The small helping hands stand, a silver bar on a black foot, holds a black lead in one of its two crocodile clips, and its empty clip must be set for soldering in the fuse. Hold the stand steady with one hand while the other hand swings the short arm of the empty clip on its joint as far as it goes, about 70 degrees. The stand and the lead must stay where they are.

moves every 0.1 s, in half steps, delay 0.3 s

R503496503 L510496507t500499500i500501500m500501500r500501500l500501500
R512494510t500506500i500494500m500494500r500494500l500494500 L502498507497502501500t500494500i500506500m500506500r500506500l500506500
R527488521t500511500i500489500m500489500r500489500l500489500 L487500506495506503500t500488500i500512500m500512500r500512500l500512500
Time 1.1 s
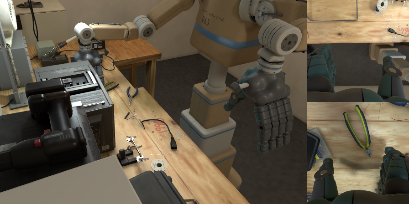C535 R425677546501600500547500412156t500404681i543593684m514593684r486593684l457593684e494616593 L580620402500600499453501588156t500597680i543407683m514407683r486407683l457407683e657552435

R550480528493502496500t500511500i500489500m500489500r500489500l500489500 L469504505492508506500t500488500i500512500m500512500r500512500l500512500
R568470524485504487500t500510499i500489500m500489500r500489500l500489500 L452510506489512507500t500490500i500511500m500511500r500511500l500511500
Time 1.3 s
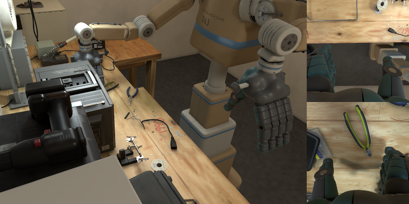C535 R425677546501600500547500412156t500404681i543593684m514593684r486593684l457593684e494616592 L580620403501600499453501588156t500596680i543407684m514407684r486407684l457407684e657552435

R573468500481506481500t500509499i500489500m500489500r500489500l500489500 L443512507489514509500t500490499i500511500m500511500r500511500l500511500
R567470467479508479500t500509499i500490499m500490499r500490499l500490499 L439514506489514509500t500490499i500511500m500511500r500511500l500511500
